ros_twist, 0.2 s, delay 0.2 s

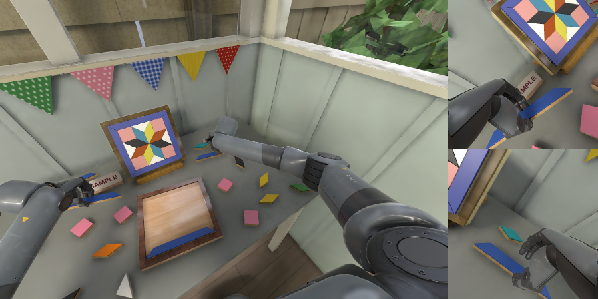R 724 -167 46, 0 0 -100, 100 6 0, 39, tips 17 19 123, 26 74 124, 6 74 124, -13 41 66. L 581 351 72, 0 0 -100, -100 1 0, 21, tips 17 -28 124, 25 -65 125, 6 -65 125, -13 -41 61. Base. Camera 129 -25 625, 69 -22 -69, -30 -95 0

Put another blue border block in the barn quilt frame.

right_twist: {linear: {x: 0.000, y: 0.000, z: 0.000}, angular: {x: 0.00, y: 0.00, z: 0.00}}
right_gripper: {position: 0.040}
right_thumb: {thumb_x: 0.000, thumb_y: 0.000, thumb_z: 0.000}
right_index: {index_x: 0.000, index_y: 0.000, index_z: 0.000}
right_middle: {middle_x: 0.000, middle_y: 0.000, middle_z: 0.000}
right_ring: {ring_x: 0.000, ring_y: 0.000, ring_z: 0.000}
left_twist: {linear: {x: -0.076, y: -0.054, z: 0.000}, angular: {x: -0.01, y: 0.04, z: -0.68}}
left_gripper: {position: 0.006}
left_thumb: {thumb_x: 0.000, thumb_y: 0.000, thumb_z: 0.000}
left_index: {index_x: 0.000, index_y: 0.000, index_z: 0.000}
left_middle: {middle_x: 0.000, middle_y: 0.000, middle_z: 0.000}
left_ring: {ring_x: 0.000, ring_y: 0.000, ring_z: 0.000}
cmd_vel: {linear: {x: 0.000, y: 0.000}, angular: {z: 0.00}}
